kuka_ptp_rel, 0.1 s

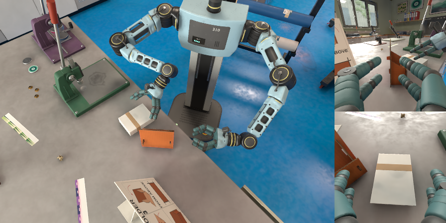R joints 71 45 -83 123 -154 105 11, 517 -210 93, 66 -40 -64, -52 -85 -1, 112, tips 19 -76 125, 19 75 125, -19 75 125, -19 -75 125. L joints 91 33 -128 62 -138 -60 -39, 619 73 136, 22 -97 0, -97 -22 -2, 31, tips 19 23 131, 19 -23 131, -19 -23 131, -19 23 131. Torso joints 711. Base. Camera 1109 90 1060, -52 -16 -84, -30 96 1

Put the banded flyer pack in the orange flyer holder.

R: PTP_REL {A1 0.60, A2 0.03, A3 -0.82, A4 0.00, A5 0.32, A6 -0.25, A7 0.55}
L: GRIP(30.6)
